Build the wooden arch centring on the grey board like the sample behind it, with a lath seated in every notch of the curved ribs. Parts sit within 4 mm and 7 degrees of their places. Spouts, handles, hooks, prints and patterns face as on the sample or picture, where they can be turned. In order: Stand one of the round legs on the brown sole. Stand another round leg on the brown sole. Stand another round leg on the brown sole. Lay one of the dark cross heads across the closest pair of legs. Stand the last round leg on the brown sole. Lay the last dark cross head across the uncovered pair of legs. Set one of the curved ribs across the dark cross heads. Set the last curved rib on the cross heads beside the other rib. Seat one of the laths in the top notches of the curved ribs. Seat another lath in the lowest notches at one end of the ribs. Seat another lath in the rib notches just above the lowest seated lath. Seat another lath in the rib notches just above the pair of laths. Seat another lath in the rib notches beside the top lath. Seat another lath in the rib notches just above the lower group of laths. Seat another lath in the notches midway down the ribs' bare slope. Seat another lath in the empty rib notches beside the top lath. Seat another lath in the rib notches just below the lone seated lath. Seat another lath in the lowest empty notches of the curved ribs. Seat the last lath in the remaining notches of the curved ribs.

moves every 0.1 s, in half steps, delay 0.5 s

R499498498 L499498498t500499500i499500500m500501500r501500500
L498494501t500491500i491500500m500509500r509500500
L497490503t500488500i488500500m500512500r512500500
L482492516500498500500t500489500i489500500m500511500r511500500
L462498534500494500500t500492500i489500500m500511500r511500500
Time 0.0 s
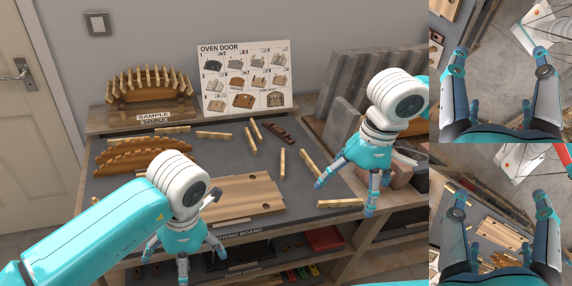C539 R577608353500600500400500492126t500427623i572500623m500572623r428500623e648567351 L490626320500600501600500508126t500573623i573500623m500427623r427500623e444583264

L444508551500486500500t500494500i489500500m500511500r511500500
L433518563500476500500t500495500i489500500m500511500r511500500
L425524567500470500500t500495500i489500500m500511500r511500500
L424528567500470500500t500494500i489500500m500511500r511500500
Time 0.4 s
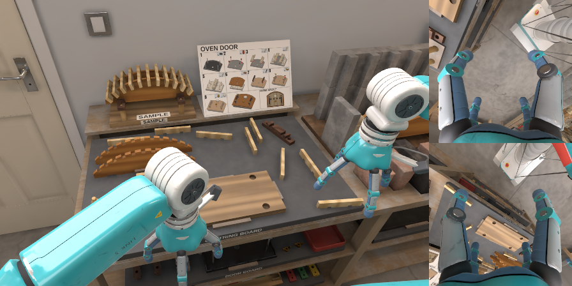C539 R577608353500600500400500492126t500427623i572500623m500572623r428500623e648567351 L490625321500600501600500508112t500563623i563500624m500437624r437500624e444582264

L424532567501468502500t500492500i489500500m500511500r511500500
L425534567501468502500t500491500i488500500m500512500r512500500
L426536569501468502500t500491500i488500500m500512500r512500500
L426536569500468500500t500491500i488500500m500512500r512500500e525482566
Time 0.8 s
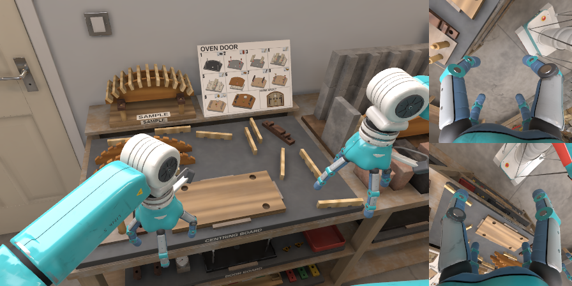C539 R577608353500600500400500492126t500427623i572500623m500572623r428500623e648567351 L477628333500600500598500521091t500554624i550500624m500450624r450500624e445581267

L427538566502470499500t500488499i494500499m500506499r506500499e529488573
L427542564502470499500t500487499i495500499m500505499r505500499e536494581
L435538558501472502500t500496499i493500498m500507498r507500498e533508578
L449534546501478502500t500488496i478500491m500522491r522500491e523522566
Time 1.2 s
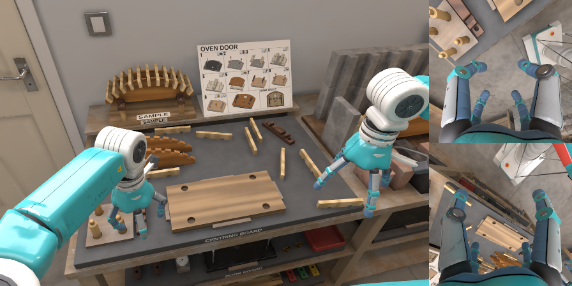C539 R577608353500600500400500492126t500427623i572500623m500572623r428500623e648567351 L460635348500600500590500544068t500545624i537500624m500463624r463500624e448575275

L467528530502488501500t500498500i498500500m500502500r502500500
L483518513502496501500t500487496i487500494m500513494r513500494
L496506501t500501502i511500504m500489504r489500504
hold
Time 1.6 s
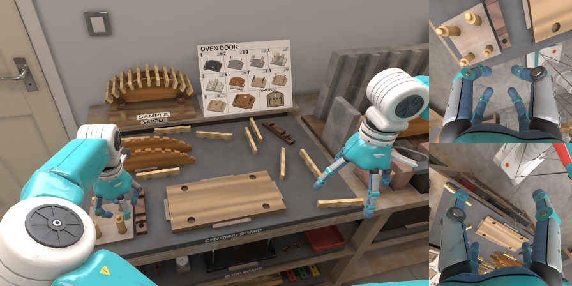C539 R577608353500600500400500492126t500427623i572500623m500572623r428500623e648567351 L445644362501600499578500563045t500531623i528500623m500472623r472500623e455572291

L499498498
hold
hold
hold
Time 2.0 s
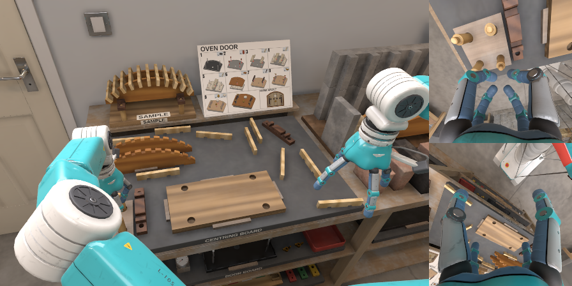C539 R577608353500600500400500492126t500427623i572500623m500572623r428500623e648567351 L439650368500600500573500569023t500522620i515500619m500485619r485500619e459576301

hold
hold
L501494498
hold
hold
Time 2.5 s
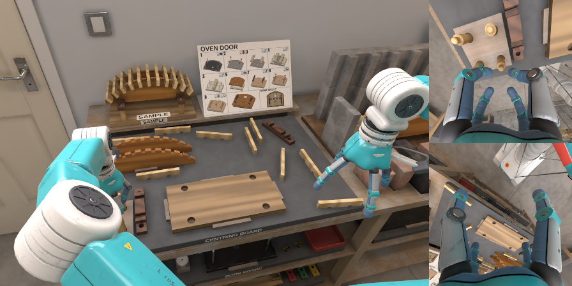C539 R577608353500600500400500492126t500427623i572500623m500572623r428500623e648567351 L439650368500600500573500569039t500526623i526500623m500474623r474500623e459576301

hold
L501504498
L502516499
L502540499
L502560501e520504527
L502564499502500501500e527500538
L501548498t500496500i496500500m500504500r504500500e523500531
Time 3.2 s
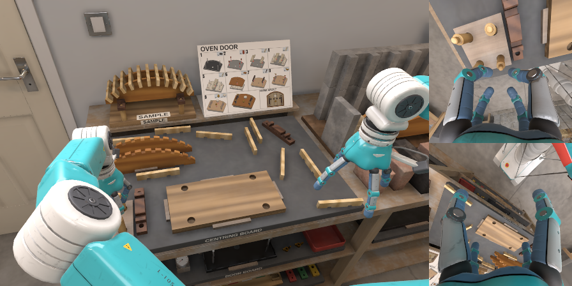C539 R577608353500600500400500492126t500427623i572500623m500572623r428500623e648567351 L439650368500600500573500569039t500526623i526500623m500474623r474500623e459576301

R501496498 L501526496t500495500e513500515
Lt500495500i496500500m500504500r504500500
Lt500495500i495500500m500505500r504500500
Lt500495500r504500500
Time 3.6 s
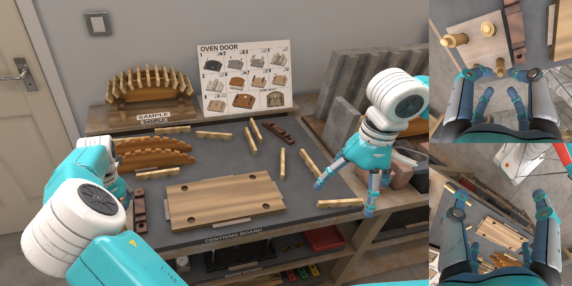C539 R577608353500600500400500492126t500427623i572500623m500572623r428500623e648567351 L439659368500600500573500569039t500526623i526500623m500474623r474500623e461577304

Lt500495500i495500500m500505500r505500500
Lt500495500i495500500m500505500r505500500
Lt500495500i495500500m500505500r505500500
Lt500505500i504500500m500496500r496500500
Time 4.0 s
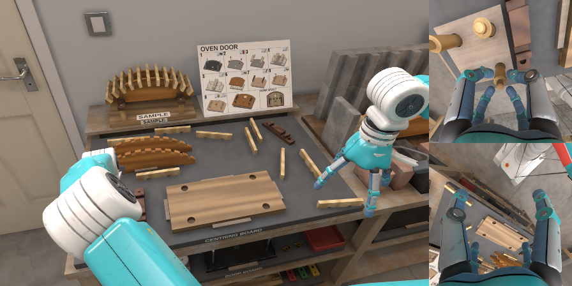C539 R577607353500600500400500492126t500427623i572500623m500572623r428500623e648567351 L439666368499600501573500569032t500522623i523500623m500477623r477500623e464577309

Lt500508500r495500500
Lt500508499i505500499m500495499
Lt500503500i502500500m500498500
hold
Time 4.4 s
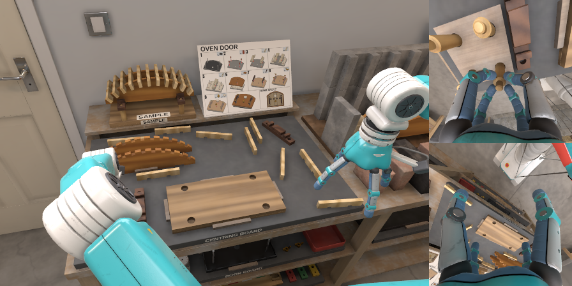C539 R577608353500600500400500492126t500427623i572500623m500572623r428500623e648567351 L439666368499600501573500569021t500516623i518500623m500482623r482500623e464577308

L499500498t500499500
L499502498502498501500
L500504500
L500506500504500501500t500496500i496500500m500504500r504500500
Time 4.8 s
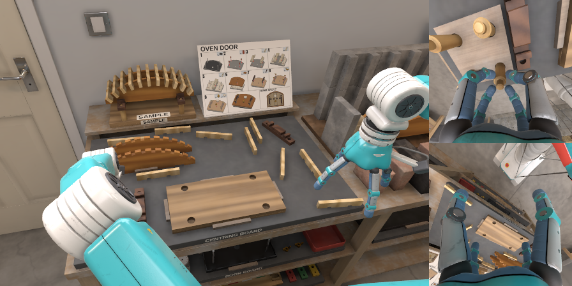C539 R577608353500600500400500492126t500427623i572500623m500572623r428500623e648567351 L439666368499600501573500569030t500522623i521500623m500479623r479500623e464577308

L502506499t500495500i495500500m500505500r505500500
L501502498502500501500t500495500i495500500m500505500r505500500
Lt500495500i495500500m500505500r505500500
L499498498t500495500i495500500m500505500r505500500
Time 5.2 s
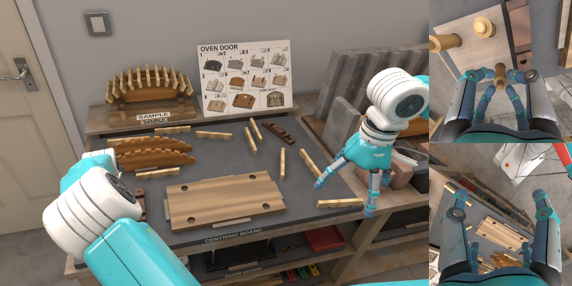C539 R577608353500600500400500492126t500427623i572500623m500572623r428500623e648567351 L439666368499600502572500569031t500522623i522500623m500478623r478500623e464577308

Lt500499500i497500500m500501500r503500500
Lt500488493i482500490m500518490r517500490
Lt500477485i468500476m500532476r532500476
Lt500470476i460500462m500540462r540500462
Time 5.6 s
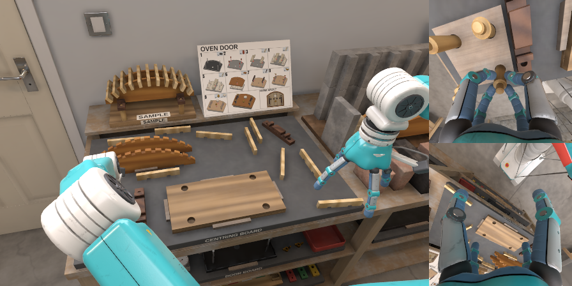C539 R577608353500600500400500492126t500427623i572500623m500572623r428500623e648567351 L440668368498600504572499569022t500518623i518500623m500482623r482500623e463577308

Lt500472478i461500464m500539464r539500464
Lm500538465r538500465
L500496500i462500465
L500494500500502500500
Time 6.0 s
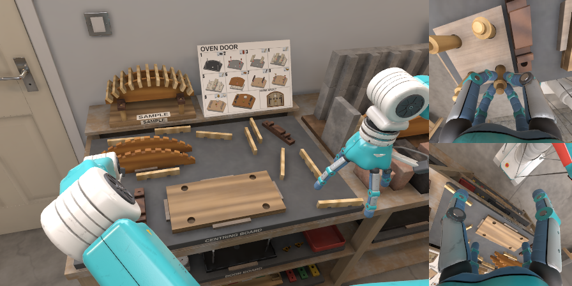C539 R577608353500600500400500492126t500427623i572500623m500572623r428500623e648567351 L439668368498600504572499569017t500515623i515500624m500484623r485500624e463577308

L500490500
L500486500
L500482500
L501474498
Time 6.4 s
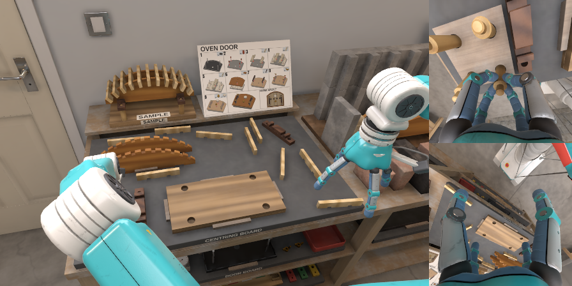C539 R577608353500600500400500492126t500427623i572500623m500572623r428500623e648567351 L439668368498600504572499569015t500513622i514500622m500485622r486500622e463577308

L503464497
L510446491500504500500
L520432482499508498500
L535424471498510499500e487462446
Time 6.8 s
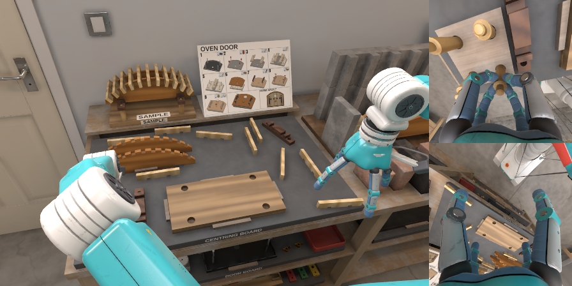C539 R577608353500600500400500492126t500427623i572500623m500572623r428500623e648567351 L439666369498600504573499568015t500513622i514500622m500485622r486500622e463577308

L549426459498512499500
L560432450498514499500e476474424
L566442446498514499500e475484426
L570450445498512499500e476492432
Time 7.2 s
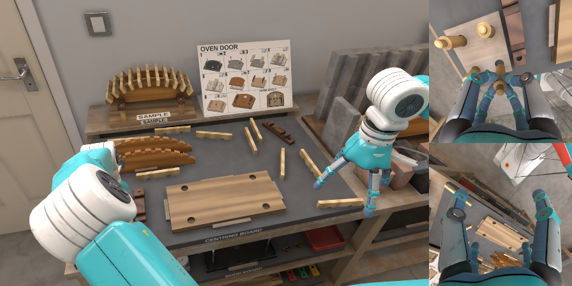C539 R577608353500600500400500492126t500427623i572500623m500572623r428500623e648567351 L441657368498600504574499567015t500513622i514500622m500485622r486500622e463572305

L570458445498512499500
L560468450498510499500
L549476459498508499500
L532486472498506499500
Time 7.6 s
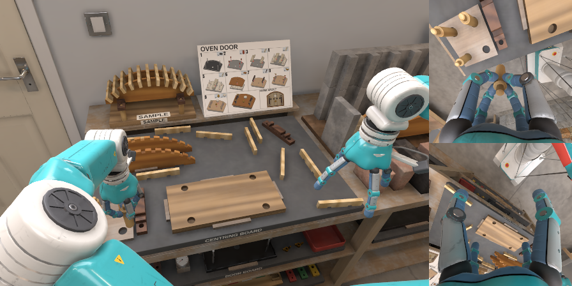C539 R577608353500600500400500492126t500427623i572500623m500572623r428500623e648567351 L452642358499600503580499560015t500513622i514500622m500485622r486500622e460565291

L516492485
hold
hold
hold
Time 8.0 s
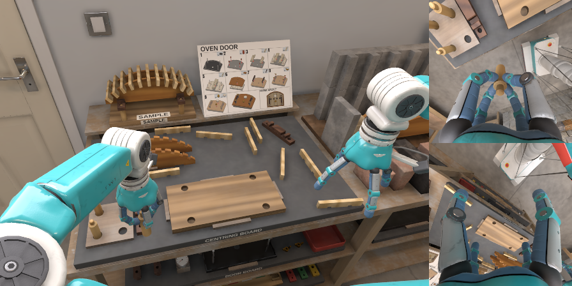C539 R577608353500600500400500492126t500427623i572500623m500572623r428500623e648567351 L465635347500600502585499553015t500513622i514500622m500485622r486500622e455565277

L506498500509502493500
L511498503519506486500
L514500504526506482500
L516500506527506480500
L521500509528506482500
